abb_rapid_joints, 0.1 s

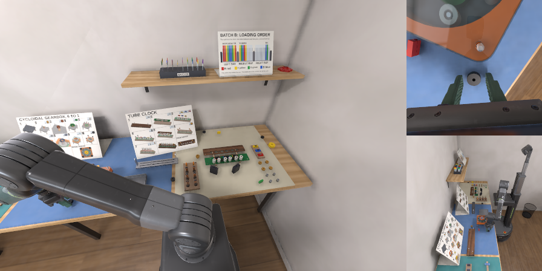R joints -74 66 55 0 59 135, 305 616 26, 1 0 -100, -87 -49 -1, 40. Torso joints 495. Base. Head -9 41. Camera -86 -9 723, 74 -11 -66, -15 -99 0
MoveAbsJ [-74.1,65.6,54.9,-0.4,59.3,134.8], vmax, fine, tool0;
g_MoveTo 39.7;
Set_torso [495.3];
Set_base [0.0,0.0,0.0];
Set_head [-8.5,41.4];

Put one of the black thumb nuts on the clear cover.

MoveAbsJ [-74.0,66.3,54.9,-0.4,58.6,134.8], vmax, fine, tool0;
Set_base [0.0,-0.2,0.0];
